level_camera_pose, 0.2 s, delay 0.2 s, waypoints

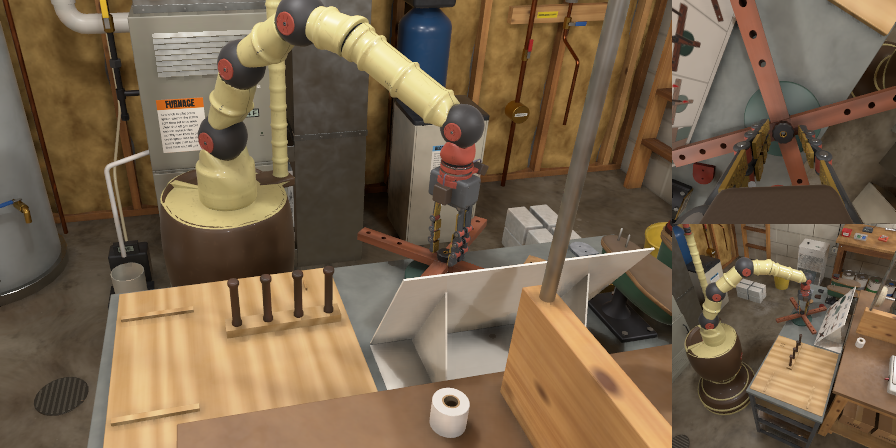R 241 706 1068, -1 100 0, -68 0 73, 46. Base. Camera 793, 1 52 85, 100 -1 0
R560677517499600500432500573046 B500500500

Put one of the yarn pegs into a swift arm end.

R560672517499600500431500572036 B501500500
